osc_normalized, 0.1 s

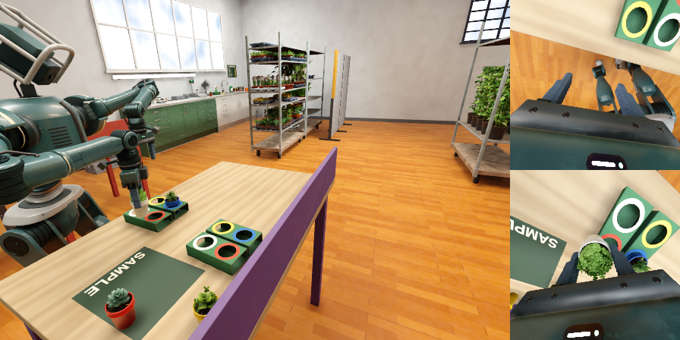R 393 -166 126, 0 2 -100, -21 98 2, 54. L 316 120 178, 0 0 -100, -48 -87 0, 80. Base. Camera 765 -913 501, 3 93 -36, 100 -5 -4

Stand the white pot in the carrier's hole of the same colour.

[-0.069, 0.105, -0.023, -0.002, -0.001, 0.047, 0.07, 0.000, 0.000, 0.000, 0.000, 0.000, 0.000, -0.45, 0.000, 0.000, 0.000]
